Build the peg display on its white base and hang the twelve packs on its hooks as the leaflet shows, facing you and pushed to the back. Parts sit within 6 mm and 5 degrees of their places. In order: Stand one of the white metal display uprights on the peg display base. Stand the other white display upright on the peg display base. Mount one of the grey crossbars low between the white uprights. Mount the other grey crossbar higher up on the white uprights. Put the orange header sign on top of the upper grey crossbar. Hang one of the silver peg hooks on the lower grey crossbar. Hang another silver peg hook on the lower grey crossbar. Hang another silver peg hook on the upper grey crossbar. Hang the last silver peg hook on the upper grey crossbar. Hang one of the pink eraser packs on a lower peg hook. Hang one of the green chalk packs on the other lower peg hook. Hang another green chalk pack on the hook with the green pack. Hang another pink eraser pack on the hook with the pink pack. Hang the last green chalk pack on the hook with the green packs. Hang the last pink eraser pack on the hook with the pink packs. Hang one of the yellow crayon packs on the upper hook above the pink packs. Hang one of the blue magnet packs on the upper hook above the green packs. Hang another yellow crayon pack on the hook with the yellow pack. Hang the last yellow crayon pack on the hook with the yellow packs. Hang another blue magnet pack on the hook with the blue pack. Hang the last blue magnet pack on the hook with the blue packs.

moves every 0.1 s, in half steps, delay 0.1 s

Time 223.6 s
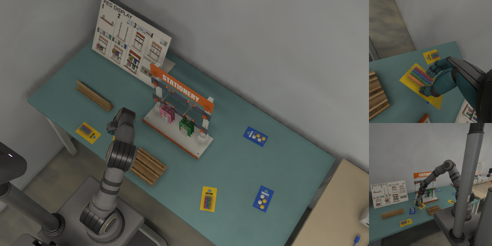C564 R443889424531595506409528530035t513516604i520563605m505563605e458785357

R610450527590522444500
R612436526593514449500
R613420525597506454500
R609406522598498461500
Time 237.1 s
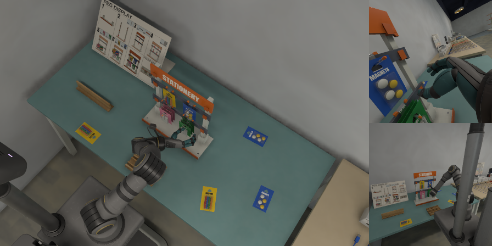C564 R518869413564535568576481438048t513509604i520569605m506570605e482798351

R570574369413502539500
R568574369418498546500e505474437
R565574368422494548500
R564576366426488552500
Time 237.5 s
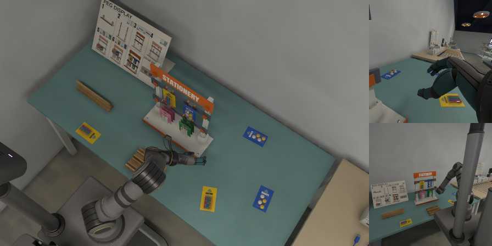C564 R529882392554574540580469449048t513509604i520569605m506570605e482792342

R560578368433482555500
R550576375441478557500
R542570388452474555500
R530564410462472548500
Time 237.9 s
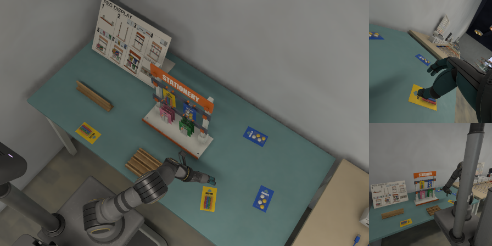C564 R538896370527596510591478466048t513509604i520569605m506570605e484791333

R522558431474474541500
R514550455482478531500e523524480
R510538475489486519500
R505524490495492510500
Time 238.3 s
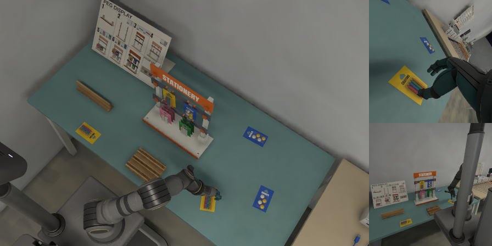C564 R542905357503600494598496481048t513509604i520569605m506570605e487793329

R502512496
hold
hold
hold
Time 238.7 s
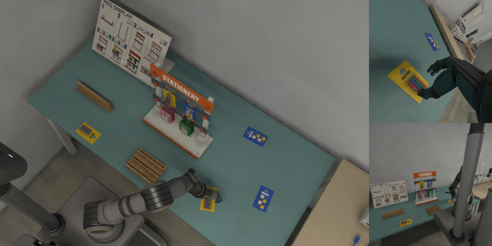C564 R542909355499600492599500485048t513509604i520569605m506570605e489795328

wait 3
R499500503
hold
hold
R500500500
hold
hold
R502520499
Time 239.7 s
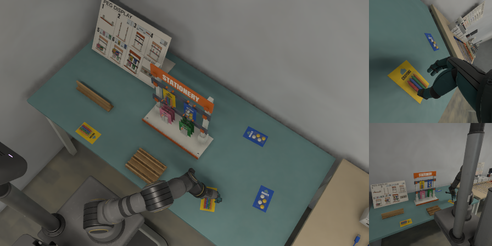C564 R542909355499600492599500485048t513509604i520569605m506570605e489795328

R502542499498500501500
R500556500
R500554500t500504500i500497500m500497500
R500538500t500506500i500495500m500495500
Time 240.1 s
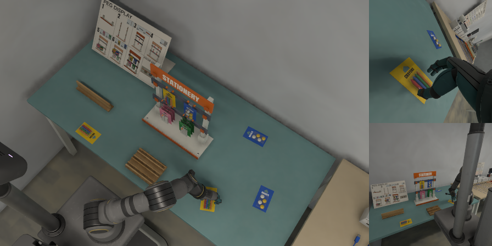C564 R542913355498600491599500485048t513509604i520569605m506570605e491799329

R500522500i500495500
R500510500t499505500i500495500m500495500
Rt499504500i500495500m500495500
Rt500499500i500501500m500498500
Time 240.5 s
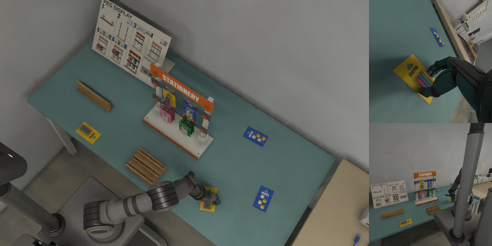C564 R542918355498600491599500485037t513514604i520564605m506564605e493803330

Rt500504500i500499500
Rt501509499i499497500m500497499
Rt501513498i499494500m500495499
R500492500i499494499
R500476500t501513498i499493499m500493499
R491456508502506496500
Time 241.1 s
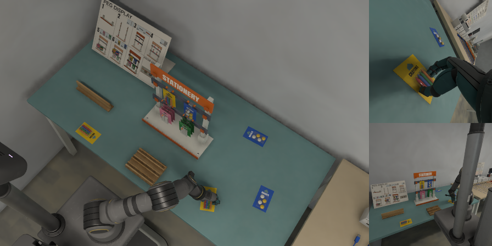C564 R542918355498600491599500485035t513516604i520563605m506564605e493803330

R476436522506518494500m499493498e471456500
R454426546513530487500i500493499
R431422573519540481500
R413422594523542473500
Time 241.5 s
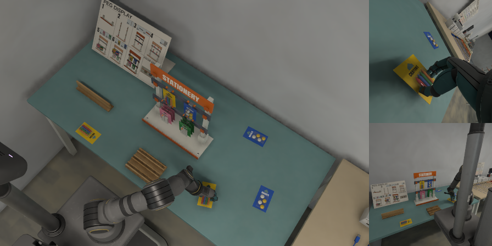C564 R539910358501600494598498478035t513515605i520563605m505563605e490797330

R403424608529540467500
R400424614533536462500
R401426616538530459500e460482559
R402426618543524456500e462492560
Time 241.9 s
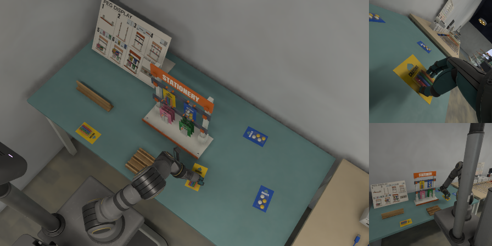C564 R524896376520598509588486454035t513515605i520563605m505563605e482790338

R404428617548520453500
R407428617552514452500
R407428617557510452500
R409426618562504453500
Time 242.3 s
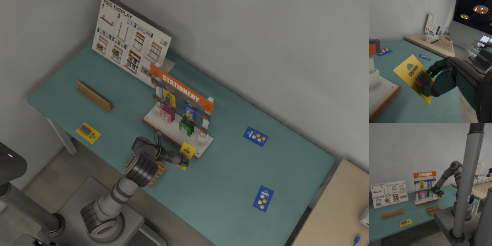C564 R509885395545584529577479440035t513515605i520563605m505563605e476789347

R409426618567500452500
R410426615572494453500e460532571
R411428612576488456500
R416432606578482459500
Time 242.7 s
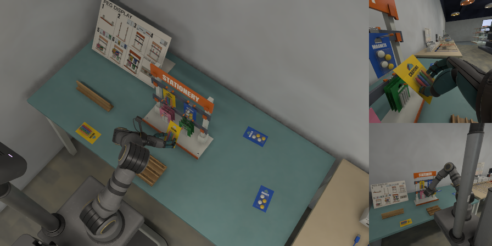C564 R495872415563555555572483433035t513515605i520563605m505563605e469793359

R427438597576478463500
R447452584569478470500e453530549
R473468572560478478500e462528541
R495484558543484486500
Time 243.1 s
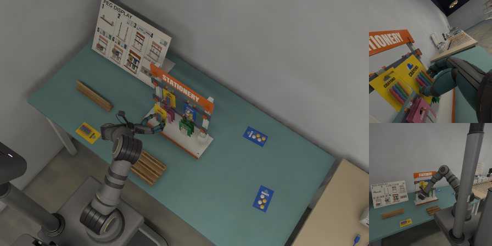C564 R484861431563515576577494437035t513515605i520563605m505563605e462798368

R509494544526490493500
R514500529
hold
hold
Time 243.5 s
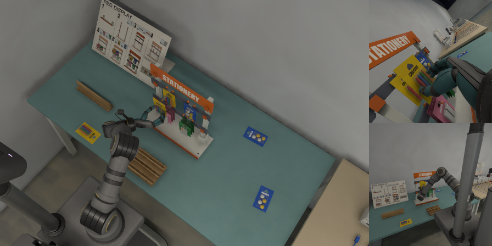C564 R485860438559500581581500441035t513515605i520563605m505563605e459802372

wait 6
R503498498
hold
hold
hold
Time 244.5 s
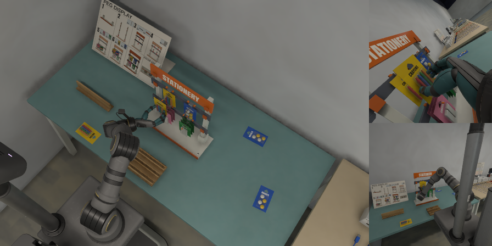C564 R485860438559501581581500441035t513515605i520563605m505563605e460802372

hold
R507502507502500499500
R515502516501502497500
R522504526
R524506530
R525506531
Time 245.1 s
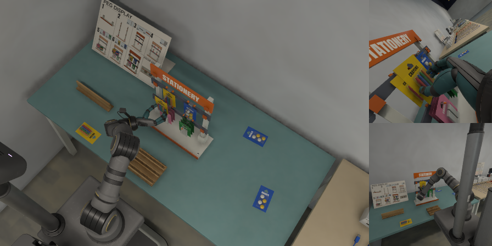C564 R487860440560500580580500440035t513515605i520563605m505563605e460803373

R525506531
R523508528
R519510521
R513508513
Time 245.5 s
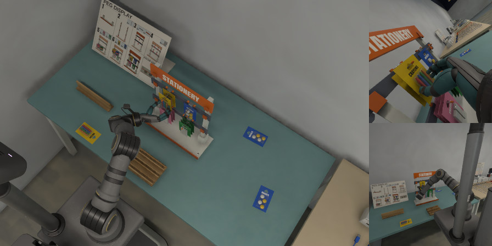C564 R490861445560500580580499440035t513515605i520563605m505563605e460806375

hold
Rt500513498m501495499
R502500499
hold
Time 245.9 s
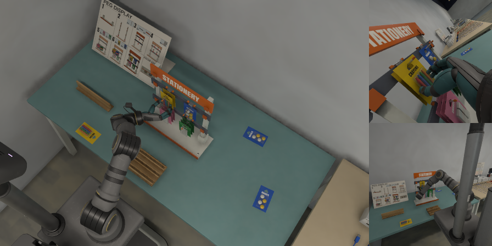C564 R492862447560499580580499440035t513515605i520563605m505563605e460808375

hold
Rt500507499i499497499m500497499
R502502499t500499500i499500500m499500500
Ri500501500m500501500
R498500497t500498500i500502500m500502500
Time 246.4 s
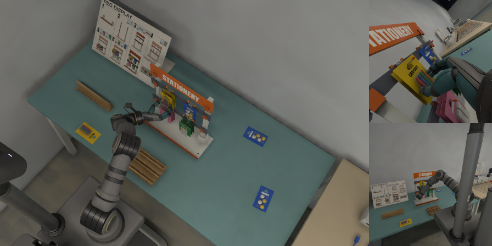C564 R492862447560500580580499440036t512515605i520563605m506564605e460808375

R489496483t500498500i501502500m500502500
R475494469498498501500t499500500i500501500m500501500
R456498457485492503500t500495500i500505500m500505500
R434506457467484504500t500496500
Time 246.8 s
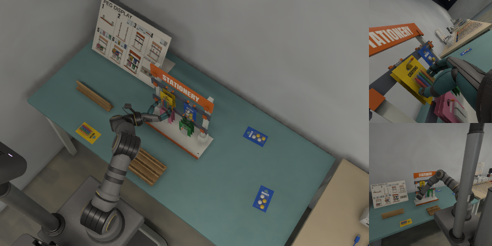C564 R490862445560500580580499440040t512512605i520565605m506566606e460807375

R408528471445474507500
R385550488431466507500i500501500
R370564501423458507500
R361570506421454506500m499500500
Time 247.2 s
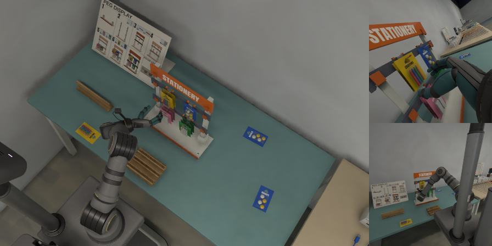C564 R480865440552516584585491449048t512509605i520570605m506570605e457801373

R360570507421452503500
R357570507425450501500
R356570505426446500500e471510514
R355568503429444500500
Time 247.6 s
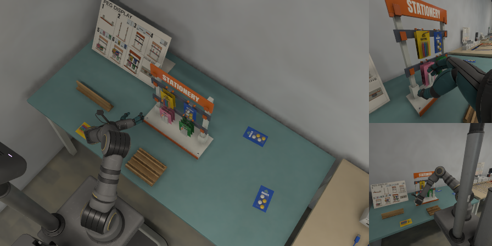C564 R455879441529557577595476482049t512509605i520569605m505570605e451800374

R356566502431440499500
R355566500435436499500
R354566499438432500500
R357564497441430500500
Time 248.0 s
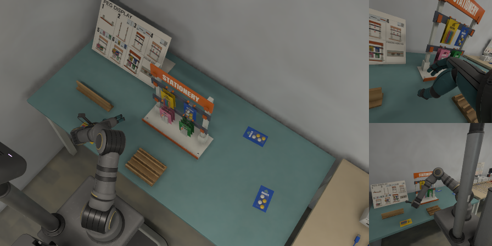C564 R431890441508583556595476522049t512509605i520569605m505570605e447802376

R365558494446430501500
R379550490453434501500
R404544491463440502500
R426540493472450504500
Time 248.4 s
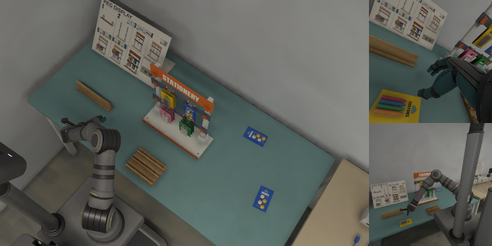C564 R408901440493596528579488560049t512509605i520569605m505570605e442806379

R453536497481462503500
R473530498488472503500e505524508
R488520500
R497510499497492502500
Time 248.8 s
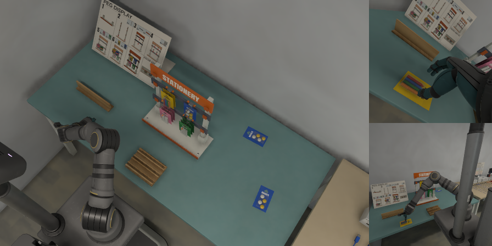C564 R398907438487598513562498578049t512509605i520569605m505570605e441810381

hold
hold
R503498501500500500500
hold
hold
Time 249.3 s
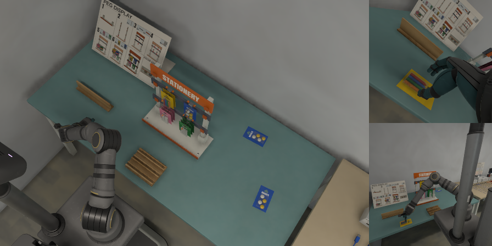C564 R397908438486598510559500580049t512509605i520569605m505570605e442811381

R502520499
R502542499
R502556499
R502554499t500502500i500497500m500497500
R502538499t500504500i500495500m500495500
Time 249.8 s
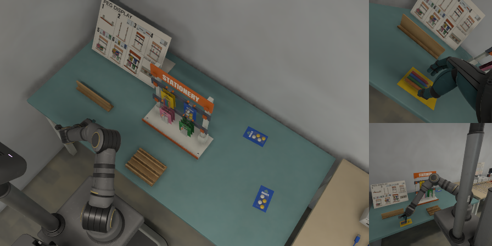C564 R398912438486598510559500580049t512509605i520569605m505570605e441814382

Ri500495500m500495500
R502508499t500505500i500495500m500495500
Rt500504500i500495500m500494500
Rt500504500i500495500
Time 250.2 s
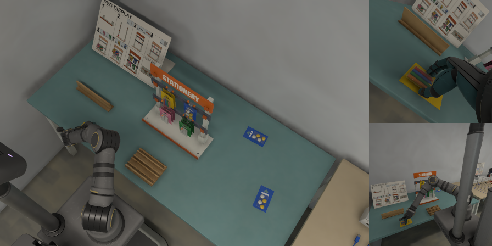C564 R398918438486598511559500580040t512512605i520564605m505565606e440817383

Rt500500499i500499500m500499500
Rt500505499i499498499m500499499
Rt501511498i499496499m500497498
R502490499t501514498i499494499m500495498
R502474499502500499500
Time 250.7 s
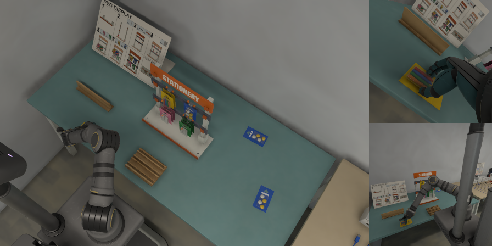C564 R398918438486598511559500580036t513514604i520562605m505563605e440817383

R510454501505492490500i500493499m500494499
R525436503513482475500
R552422507518470458500
R584412512524458442500
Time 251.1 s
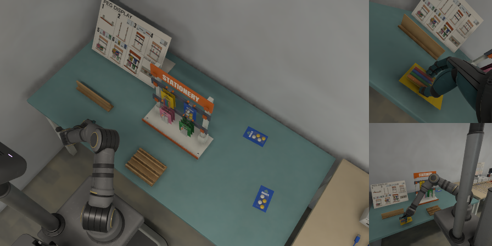C564 R399913438490599512557495582035t513515604i520562605m505562605e440813382

R611406514526452429500e516422461
R629402512527448423500
R635402506525448420500
R638404499524448418500
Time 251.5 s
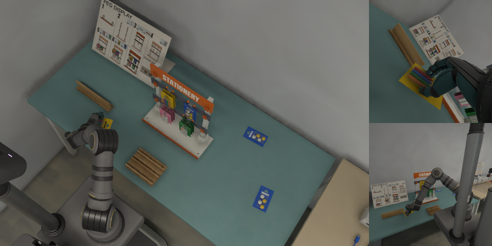C564 R417897441523593529524465591035t513514604i520562605m505562605e442801376

R639408494521450418500
R641410490520454416500
R641412486517456415500
R641412483514456415500
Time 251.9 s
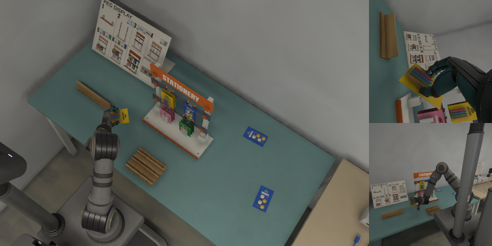C564 R440882441550571549480454587035t513514604i520562605m505562605e445790367

R643414479511458414500
R644416476510458413500
R639424472509460414500
R629434467506464417500
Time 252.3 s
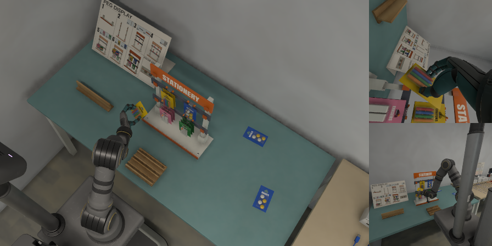C564 R463867439563540567442467574035t513514604i520562605m505562605e449783358

R610450472503468427500
R593464485500474438500
R570478502499480453500
R549490514
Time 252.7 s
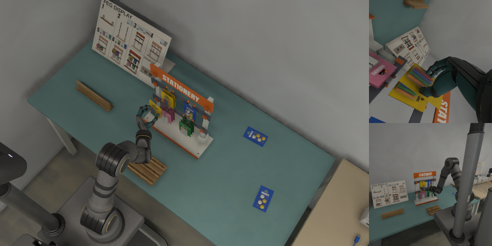C564 R480858436561514578422493562035t513514604i520562605m505562605e454780353

R528498518
hold
hold
hold
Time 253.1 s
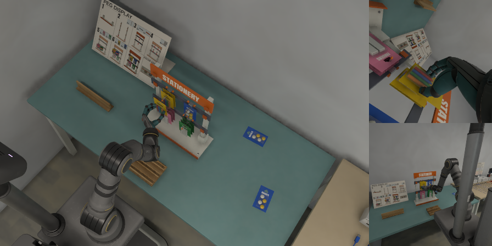C564 R485857438559509580419500559035t513514604i520562605m505562605e456782354

hold
R508500509
R515502519
R520504528
R522506531
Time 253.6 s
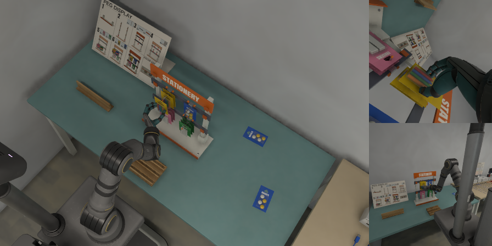C564 R486857440559509580419500559035t513514604i520562605m505562605e456782354

R522508526
R519510521
hold
R507504507500498500500
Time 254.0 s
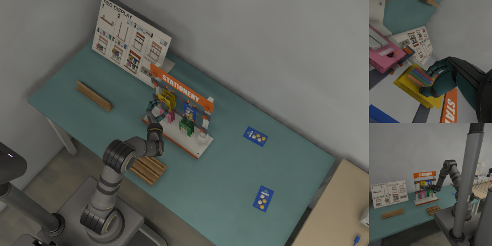C564 R489859444559509580420500559035t513514604i520562605m505562605e458785357

hold
hold
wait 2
R500500500t500506499i499497499m500497499
Rt500501500i500499500m500499500
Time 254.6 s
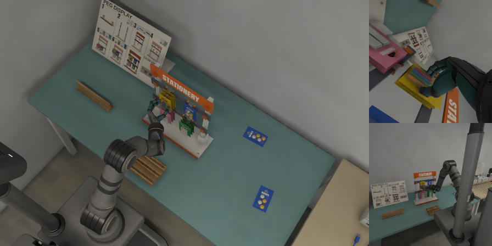C564 R489859445558509581419500559035t513514604i520562605m505562605e459786358

R500502500t500499500i500501500m500501500
R498500497t500499500i500502500m500502500
R488496481t500498500i500503500m500503500
R480492461t500498500i500503500m500503500
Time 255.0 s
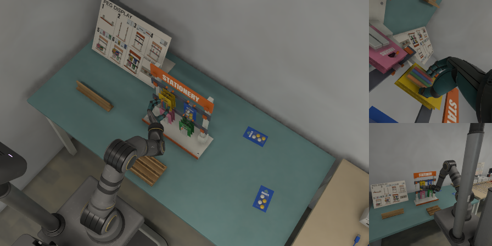C564 R489860445558509581419500559039t513512604i520563605m505563605e459786358

R488492429t500497500i500503500m500503500
R507494400t500499500i500503500m500503500
R541496376
R568498366
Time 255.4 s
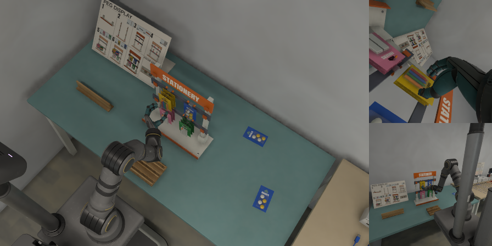C564 R487859436558509581419500559044t512510604i520567605m505567605e458782354

R579500371
R578502385
R566500407
R553500428
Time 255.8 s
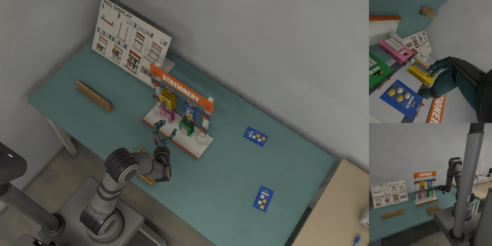C564 R498858416558509581419500559045t512510604i520568605m505568605e462780348

R535500454
hold
hold
hold
